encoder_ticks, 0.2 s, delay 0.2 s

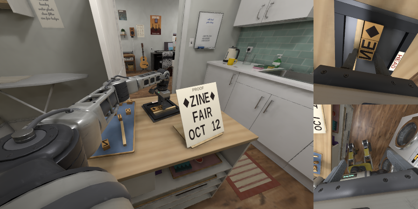R joints 164 32 -117 89 -31 110 -128, 300 -163 430, 0 0 -100, 0 -100 0, 110. L joints 82 49 -79 50 -97 91 163, 545 457 39, 0 0 -100, 29 96 0, 45. Torso joints 338. Base. Head 45 32. Camera 104 63 414, 60 60 -52, 71 -71 0
3916,2412,713,3055,1701,3304,593,110,2981,2611,1153,2615,939,3078,3899,45,338,0,0,2048,2560,2408

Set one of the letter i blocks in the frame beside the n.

3917,2412,714,3055,1701,3304,593,110,3002,2627,1157,2640,940,3106,3895,45,338,0,0,2048,2559,2408
